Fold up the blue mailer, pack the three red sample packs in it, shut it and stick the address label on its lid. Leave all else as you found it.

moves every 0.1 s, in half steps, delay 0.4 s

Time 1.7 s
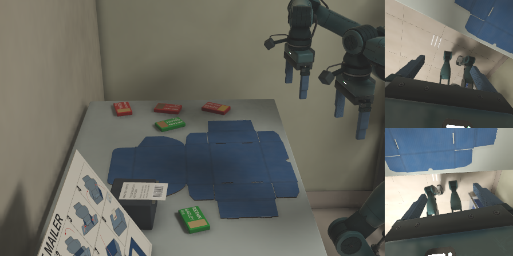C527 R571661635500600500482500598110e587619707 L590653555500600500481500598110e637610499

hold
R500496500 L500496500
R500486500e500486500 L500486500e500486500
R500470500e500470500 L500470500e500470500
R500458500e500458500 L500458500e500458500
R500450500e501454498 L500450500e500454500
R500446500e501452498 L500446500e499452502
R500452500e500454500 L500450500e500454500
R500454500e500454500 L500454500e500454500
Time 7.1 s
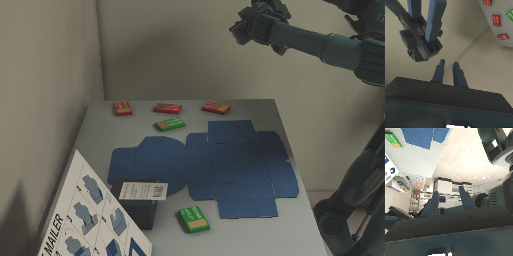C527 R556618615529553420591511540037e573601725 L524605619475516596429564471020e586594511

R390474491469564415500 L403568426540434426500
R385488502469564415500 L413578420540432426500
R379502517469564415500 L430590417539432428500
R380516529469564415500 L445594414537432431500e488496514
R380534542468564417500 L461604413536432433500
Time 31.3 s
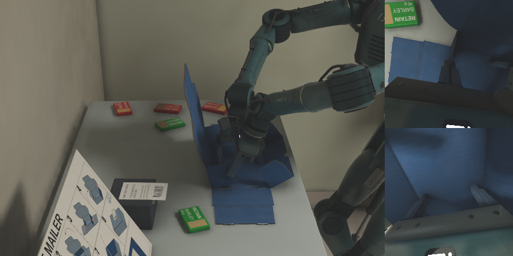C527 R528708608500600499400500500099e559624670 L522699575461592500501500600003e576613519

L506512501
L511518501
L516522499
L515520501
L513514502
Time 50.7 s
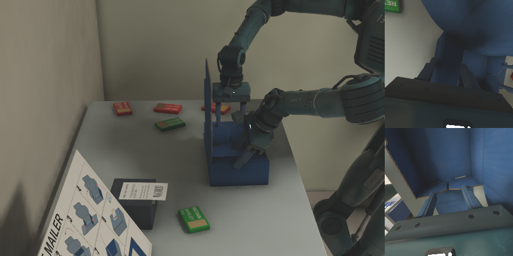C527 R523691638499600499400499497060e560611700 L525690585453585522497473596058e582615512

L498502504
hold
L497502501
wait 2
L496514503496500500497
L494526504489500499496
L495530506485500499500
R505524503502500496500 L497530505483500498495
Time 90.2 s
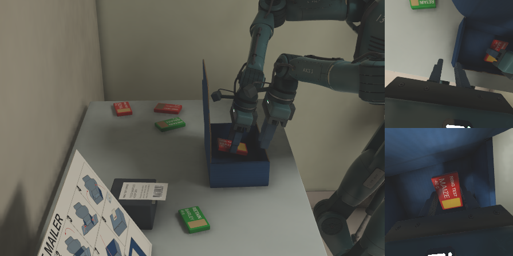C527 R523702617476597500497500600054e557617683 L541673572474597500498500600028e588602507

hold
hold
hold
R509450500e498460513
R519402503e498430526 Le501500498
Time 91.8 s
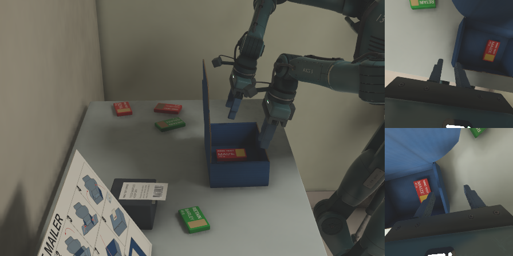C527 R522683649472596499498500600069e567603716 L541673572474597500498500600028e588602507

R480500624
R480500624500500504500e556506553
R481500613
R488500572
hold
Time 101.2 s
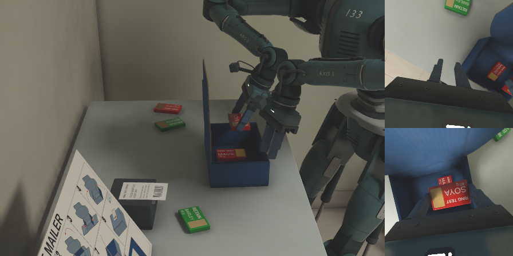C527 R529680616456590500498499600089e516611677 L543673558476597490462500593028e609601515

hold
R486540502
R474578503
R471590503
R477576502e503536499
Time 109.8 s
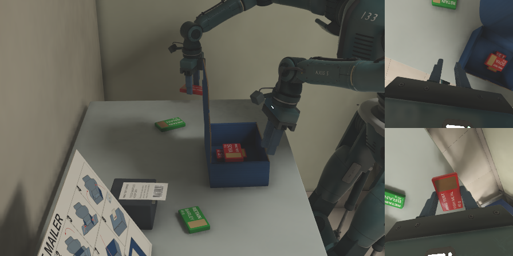C527 R505696721500600500546500589052e571615746 L544673566475597496483500599028e600602509

B491513478
B496505491
hold
hold
hold
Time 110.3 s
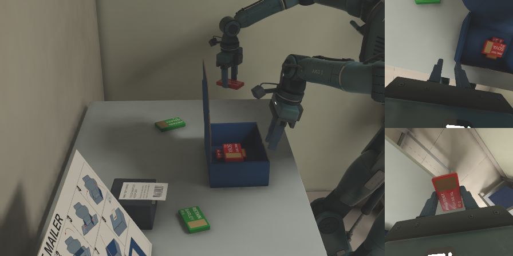C527 R530696730500600500559500581052e600615745 L546673570474597500498500600028e592602506

hold
hold
hold
R498492454500492500500 L470488489509532509506
R494484410500484500500 L442476477517564515500
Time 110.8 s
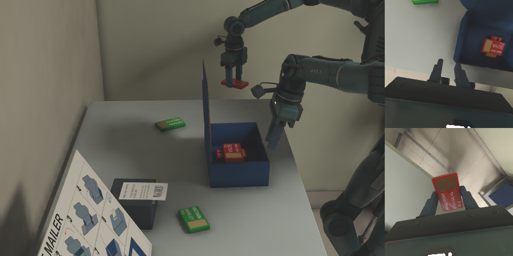C527 R531696730500600500559500580052e600615745 L546673570474597500498500600028e592602506

R493478389500482500500 L431472467521574520500
R494480396500484500500 L434474471521572520500
R495484403500484500500e462490474 L436474476519570521500
R492484404500484500500e459488470 L437474479517568520500
R492482404498484499500e457488465 L438476477518568518500e486542506
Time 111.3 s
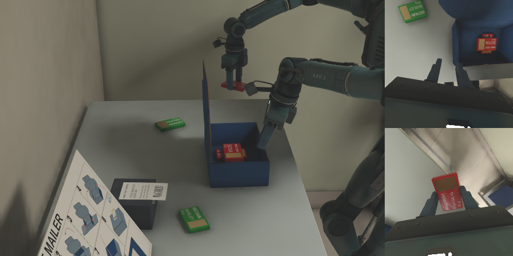C527 R531693715500600500552500585052e597614742 L537669567470593520533491594034e600605499

R494484401498482499500 L438476477520572519500e469564522
R493484398500482500500 L438478476520574519500e450558537
R495484408500484500500 L444478478520566519500e440530548
R496486424500488500500 L452482485517554515500e438518556
R498488434500490500500 L458484485513548513500e435508566
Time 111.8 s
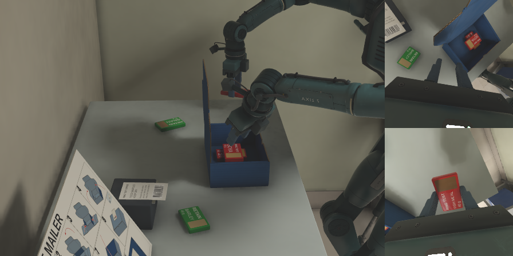C527 R530689689500600500539500592052e586612734 L520662561478582553583487554034e599615499

R497488431497488501500 L464488486510542512500
R493488411498486499500 L478492491507524508500
R493486394500482500500
R493484380502480501500e453494411 L500500496499500502500
R493486380499480502500e458494407
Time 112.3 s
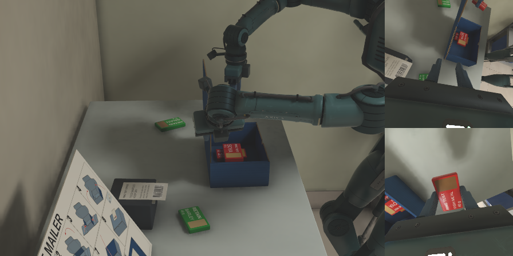C527 R529685668500600500527500596052e577611723 L507657556500571570600495505034e582619515

R493490382499480502500e464500403
R493494380499480502500e473504403
R493494377500480500500e478506393 L500502500
R494496392500482500500e485510401
R498498434e496504442
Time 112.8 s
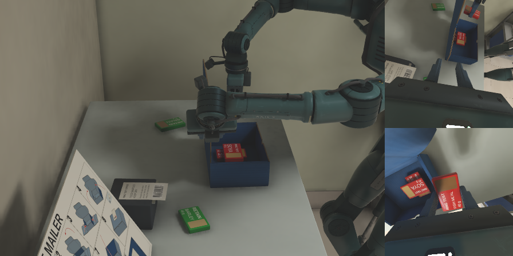C527 R527682638500600500510500599052e566610701 L507656556501571571600496502034e581619517

R497500479497496501500
hold
hold
R503500499
hold
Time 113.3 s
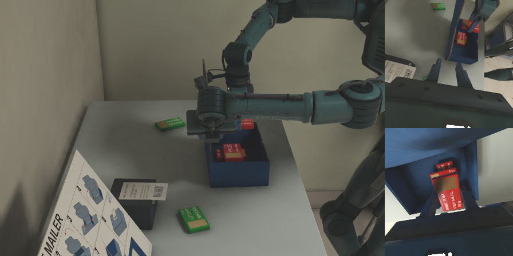C527 R527681617500600500498500600052e563612681 L507657556501571571600496502034e581620517

R496522500
R487556500
R483574498502498501500
R485570499
R489556499
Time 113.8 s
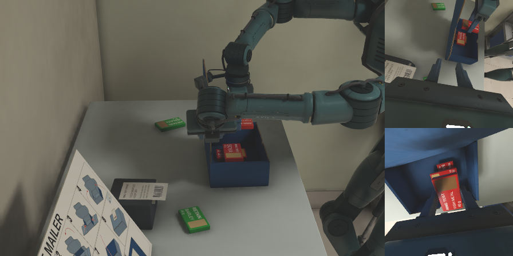C527 R526682617500600499498501600052e563613681 L507657556501571571600496502034e581620517

R494544499500500500518
R498528499
hold
R500502500
hold
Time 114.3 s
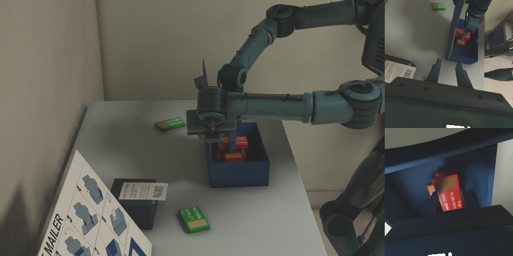C527 R523699617500600500498500600056e563623676 L507657556501571571600496502034e581620517

hold
R506448501e498460517 L501500498
R512398504497496501465e494434530 L501500498499498502500
R506374519494476504500e497426555
R498384535490452506500e506438572 L503500499
R486386549488432510500
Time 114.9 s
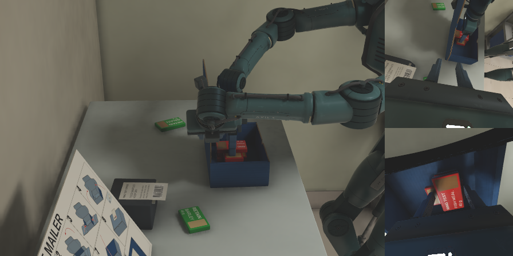C527 R523700617500600500497500600070e563621677 L507657556501571571600496502034e581619517

R483390556487422509500
R476390560484416510500
R471400562484412510500
R457422563483410512500e518488549
R443444563483408512500e509502527
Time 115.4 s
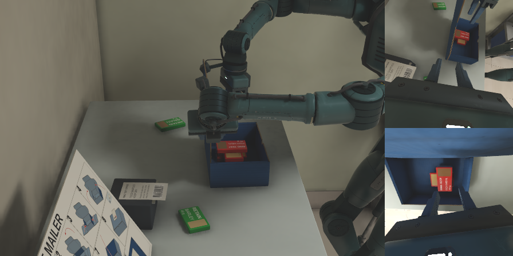C527 R523669624495600492460505592037e565606695 L507657556500571570600497503034e582620516

R435478561483412512500e501516507
R432510555484416510500
R443520543487434507500
R471512521493464505500
R493504505
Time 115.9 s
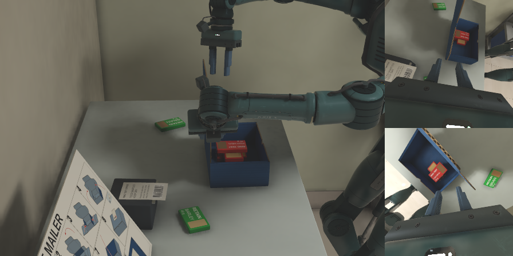C527 R512647641497596473406507534035e568604706 L507656556500571570600497503034e582619516

hold
hold
R505530487501504503500 L504520522501498503500
R508558475502506505500 L508538542500498504500
R507572472500504504500 L509548549500498504500
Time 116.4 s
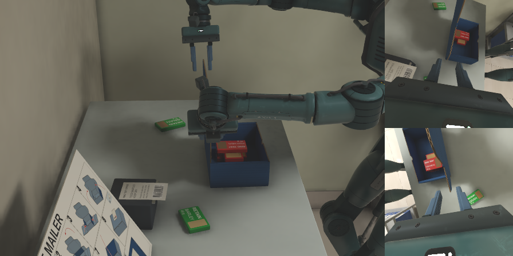C527 R502650649504594465400503497035e567608702 L507657556500571570600497503034e582619516

R501564476 L503544547
R501540485e498512495 L500544545
L499540542
L500526527
R500500500
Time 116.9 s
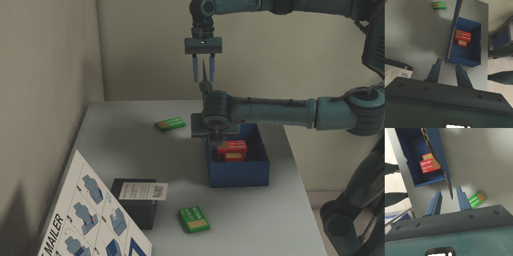C527 R503662644500594466400500500035e567615703 L508664564497571570600500504034e584624514

hold
R500500500500500500465 L501500498500500500465
hold
hold
hold
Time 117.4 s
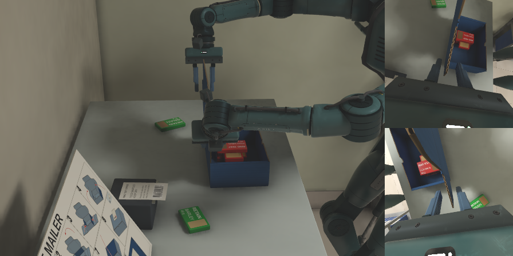C527 R503665643500594466400500500035e567614702 L508671571497571571600500504034e583627516

hold
hold
hold
hold
hold
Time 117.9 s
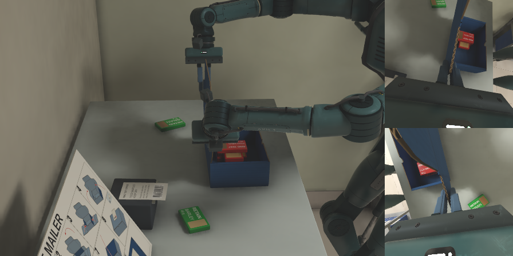C527 R503665643500594466400500500003e567614702 L508671570497571571600500504003e583627516

hold
R504500500500516500500 L504500500500484500500
R512500499500532500500 L509498500499466502500
R520502497501550503500 L517498502499448502500e560486434
R523502494501562503500 L520498505499438502500e564476436
R522502493501562503500 L521498508499438502500e552468450
R518502491501558503500 L518498509499444502500e534464468
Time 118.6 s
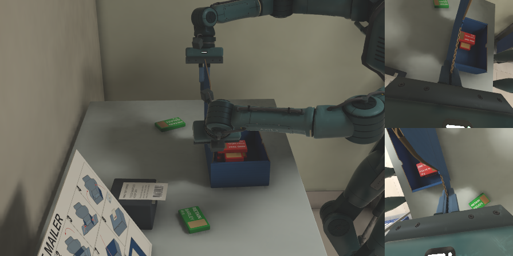C527 R504665643496594466401500511002e568614705 L509671571489571570599500516002e587627511

R516502490501554503500 L515498510499448502500e522462480
R516502490501550503500 L513500513500450500500e513476488
R513502491501548503500 L512500515502454501500e504496497
R513502488501546503500 L512502515502454501500e502522501
R513502484500552504500 L513504518502448501500e495550511
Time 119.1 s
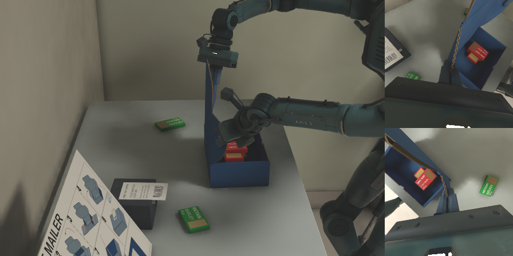C527 R510665641477593471419499559002e571611713 L514671572453570554577502563002e599619500

R514502480499560506500 L512504520503438504500e481562524
R514504478499564511500 L512506524504434506500e464560540
R514504478497564514500 L510506525505434507500e451552553
R514506478496560516500 L511506523508440511500e450546560
R515506479495552520500 L512508522506446514500
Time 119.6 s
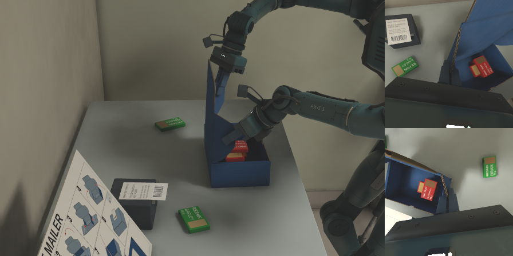C527 R514665637465592484455499589002e570608711 L518672576431567528539503592002e599626501

R519512485495536527500 L516514517506462523500
R522518491498518535500 L519518512503480530500
R527524496500506540500 L523522507500492536500
R529526497501502543500 L522526505499498538500
R524526497502498541500e495524488 L521526504497502537500
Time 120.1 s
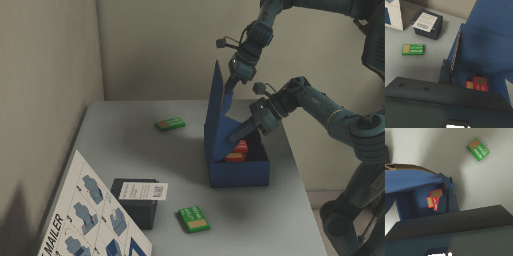C527 R518667633449586500504503600002e568608704 L521673581417554492489499599002e589640514

R520524497505496534500 L517524502498504530500
R513520497504496527500 L513520502497504523500e512518504
R508516497503498520500 L509514505498502517500
R504510497 L506510505498502508500
R502504496504500504500 L504506504499502502500
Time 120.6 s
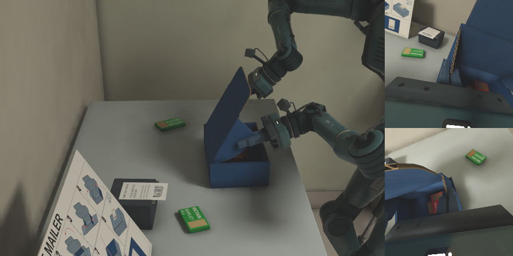C527 R525673633423564500505507600002e567614704 L526678581403524489488495599002e594650516

hold
hold
R497502496504500500519
hold
hold
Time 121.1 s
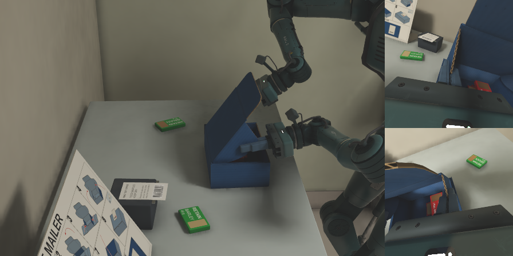C527 R527675633417556499504507600002e567617703 L527680581402515490489494599002e595652516

hold
R500500500
R522484500500500491500
R552462499500498478500
R566434498506488474500e506444519 Le500500500
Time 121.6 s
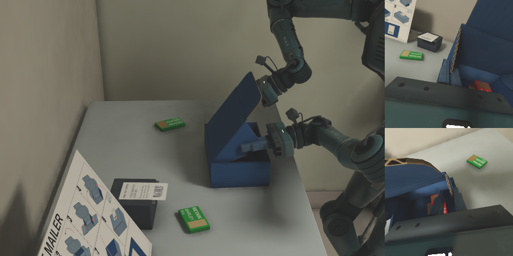C527 R526676632417556500504506600022e567617702 L527680582402516490489495599002e595652516

R562412493517476480503e509424518
R549398482527460482500e513414513
R537394472535448480500e518406505
R515402458543436477500
R490416445548426477500
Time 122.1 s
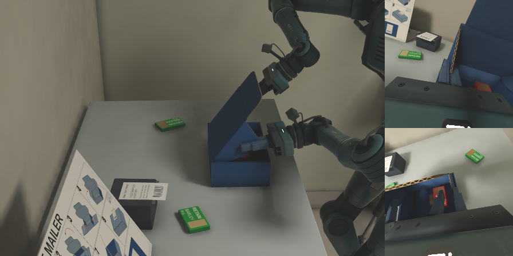C527 R538663632427568496495500600022e568607706 L527680582402516492490494599002e595652516

R463436436548422475500
R443458431549420473500
R433480428549420473500
R431500429548420475535
R440522436545426478500
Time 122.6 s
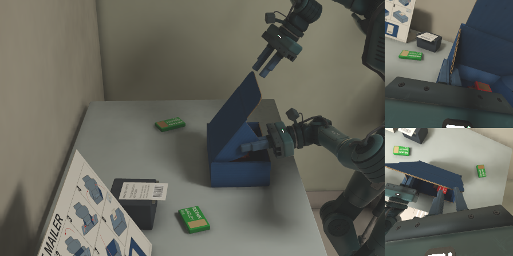C527 R540640620446583487439472574025e571588702 L527680582402516491490494599002e595652516

R456540444540434482500
R477536466526456489500
R490518488
hold
R499502502
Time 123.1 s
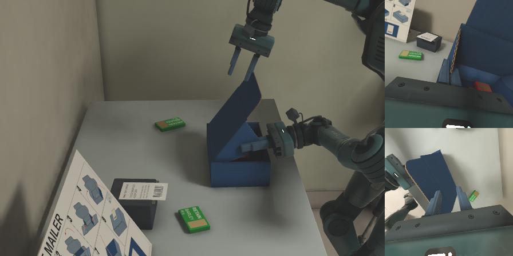C527 R525641603471596496404471506045e566591675 L527680582402516491490494599002e595652516

R500502500502500501500
hold
R504504500
R521512499500502500500
R536524500500504500500e501496512
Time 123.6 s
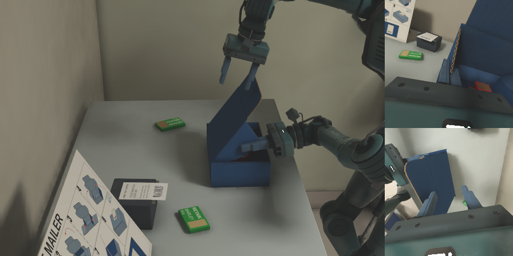C527 R524644601473596499404473497060e566592672 L527680582402516491490494599002e595652516

R540532500500504500500
R536536500
R530544499
R521552499500500496500
R507558499499500493500
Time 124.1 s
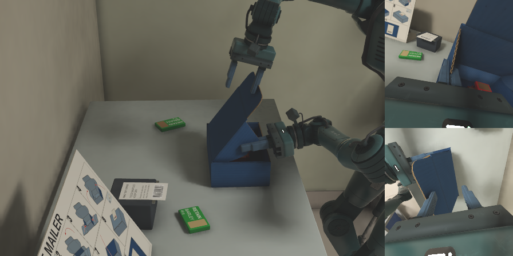C527 R529647601472596500404472499059e566592673 L527680582402515491490494599002e595652516

R496560500500500491500
R484556501502500492500
R479548501501500494500
R484530501
R493514501
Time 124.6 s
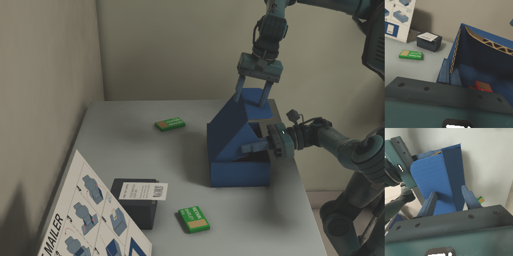C527 R533660601477597500403477499059e564598674 L527680582402515491490494599002e595652516

hold
R497506501
R498500499
R505486494500500504500
R512472490500502509500e504474496
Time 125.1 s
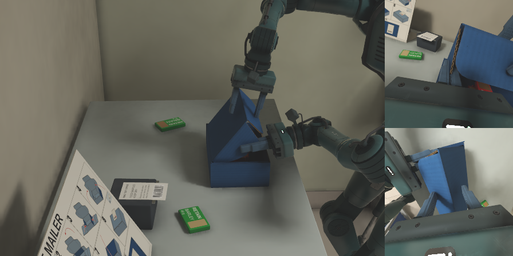C527 R531665601479598499402479499060e564602672 L527680582402516491490495599002e595652516

R515466488500502513500
R514468489500500513500 L502500501499500502514
R510482494
R504494497501500503500
hold
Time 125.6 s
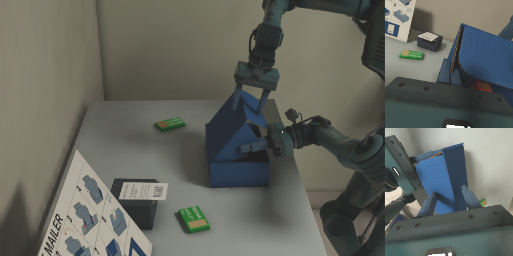C527 R533660599474597500403474500060e564598672 L527680582402516490489495599002e595652516

L511500501500500496500
L542494506501504485500
L563488503499516475534
L555486485485544472500e547426416
L531488466475566474500e572384389
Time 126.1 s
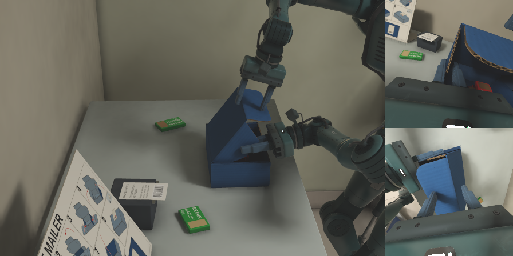C527 R534658598471596500404471500060e565596672 L528680582402517490489495599016e595652516

L515492458472574477500
L510494458473574477500
L507494463478564482500
L503494477488542489500
L500498491494524495500
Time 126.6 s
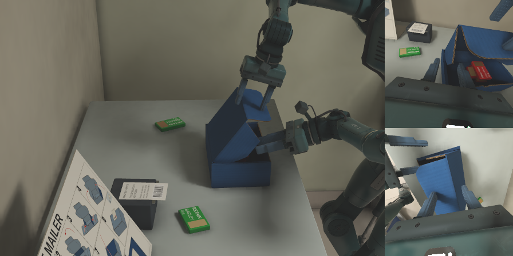C527 R534658598471596500404471500059e565596672 L539677577411540524530508595050e609633496

L499502497494516495500
L500502496494516495500
L500502496494516495500
L498502495495516497500
L499502497495516497500
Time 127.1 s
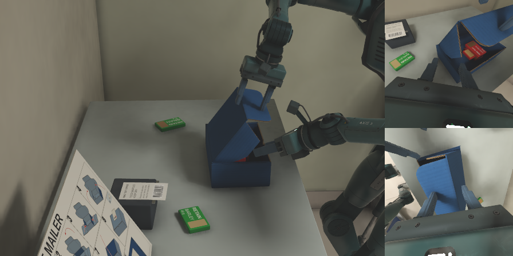C527 R534658598471596500404471500059e565596672 L540677572429552548562514577050e619620490

L499500497494516495500
L499500497494516495500
L498500495494516495500e483458507
L503504495494516495500e481462511
L500502496493516496500e478456513
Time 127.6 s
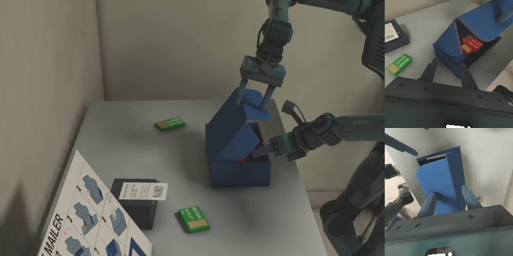C527 R534658598471596500404471500059e565596672 L540677571439557555573514566050e617613490

R500502500499500502500 L494502495493512496500e478462513
R502504501 L491504500493512496500e478478513
R504506500501500503500 L495506506496512496500e482496509
R504508500501500503500 L495506509496512494500e489514504
R504508500 L494504508496512494500
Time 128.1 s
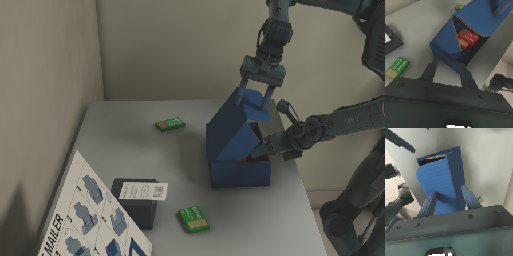C527 R534658598470596500404470500059e565596672 L539677570450563559583515555050e612602493

R503506499499500502500 L493506505496512496500
R503506499 L495506506496514496500
R504506500501500503500 L495506506496514496500
R504506500500500504500 L493506505496512496500
R504506500 L495506506496512496500
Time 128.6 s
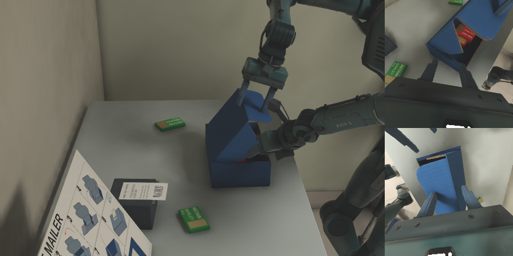C527 R535659598469595500405469500059e565596672 L538679571459567561588513545050e609605494

R502506501499500502500 L495506506494512495500
R502506501499500502500 L493506505494512495500
R503506499501500503500 L495506506496512496500
R504506500501500503500 L495504506496512496500
R504506500501500503500 L493506505496512496500
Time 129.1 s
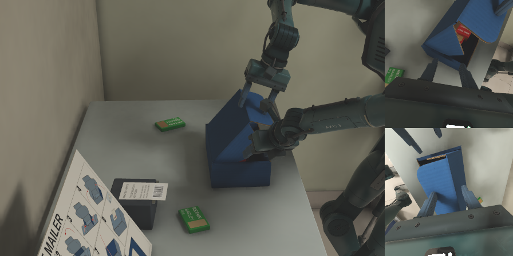C527 R536660598467594500406467500059e565596672 L537680573469572562593511534050e605607496

R509514500499500506500 L487514512491522491500
R518528500500500513500 L478530520482540482500
R518530500500500513500 L477542524482542482500
L487548516492524489500e451522544
R503504499 L498540504e481512520
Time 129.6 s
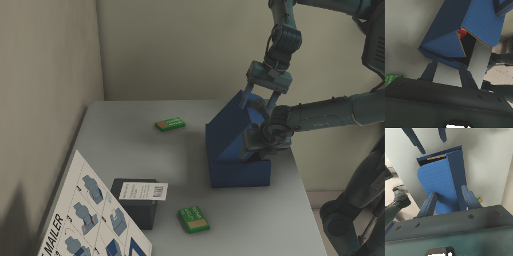C527 R538662598463593500407463500059e565597672 L535682574481576562598507520050e598609500

L501520498e496504504
Le500504500
hold
hold
R497502501
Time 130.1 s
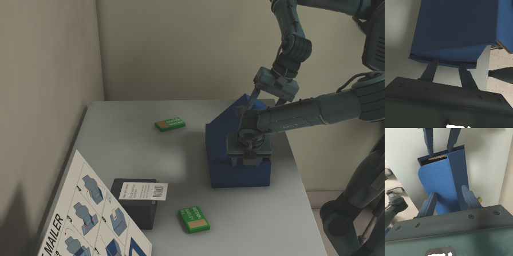C527 R541666598458591500409458500059e565597671 L531690578499581558600501500050e587612510

R496508494501500503500
R496520482501500507500
R494530472500500509500e503508463
R489534472499500506500
R480532477
R475532483499500497500
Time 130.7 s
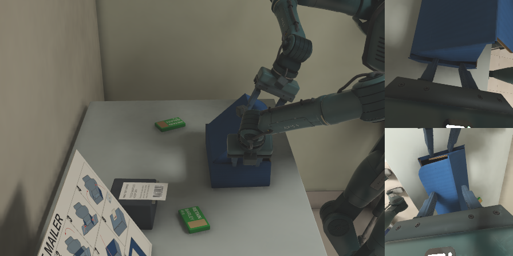C527 R540667598457590500410457500060e565598669 L531690578499581558600501500050e587613509

R472534488500498491500
R476538495500500482500
R484544501499500475500
R492548503500500469500
R496542503500500473500
